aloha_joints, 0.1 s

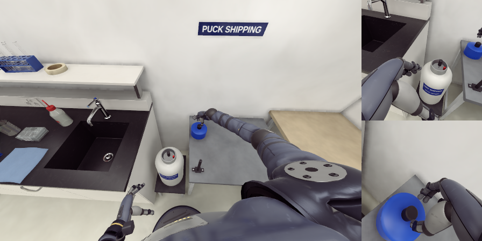R joints 37 40 -51 60 37 -37 32, 633 -386 583, 0 0 -100, 99 -15 0, 46, tips 15 16 125, 24 77 125, 6 77 125, -10 40 66, -21 39 60. L joints -44 25 -21 134 -1 -33 59, 262 80 672, 11 -63 -77, -98 -18 0, 96, tips 15 12 123, 21 -106 124, 4 -106 125, -13 -107 122, -28 -104 102. Torso joints 889. Base. Head -21 49. Camera 123 -28 1297, 61 -24 -75, -36 -93 0
[-0.764, 0.444, -0.373, 2.344, -0.024, -0.576, 1.024, 1.00, 0.015, 0.012, 0.123, 0.021, -0.106, 0.124, 0.004, -0.106, 0.125, -0.013, -0.107, 0.122, -0.028, -0.104, 0.102, 0.650, 0.700, -0.890, 1.042, 0.641, -0.653, 0.567, 0.48, 0.015, 0.016, 0.125, 0.024, 0.077, 0.125, 0.006, 0.077, 0.125, -0.010, 0.040, 0.066, -0.021, 0.039, 0.060, 0.889, 0.000, 0.000, 0.000, -0.368, 0.853]

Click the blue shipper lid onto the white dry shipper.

[-0.763, 0.444, -0.373, 2.344, -0.024, -0.576, 1.024, 1.00, 0.015, 0.012, 0.123, 0.021, -0.106, 0.124, 0.004, -0.106, 0.125, -0.013, -0.107, 0.122, -0.028, -0.104, 0.102, 0.647, 0.672, -0.894, 0.981, 0.646, -0.612, 0.545, 0.48, 0.015, 0.016, 0.125, 0.023, 0.078, 0.125, 0.006, 0.077, 0.125, -0.010, 0.040, 0.066, -0.021, 0.039, 0.060, 0.889, 0.000, 0.000, 0.000, -0.367, 0.853]
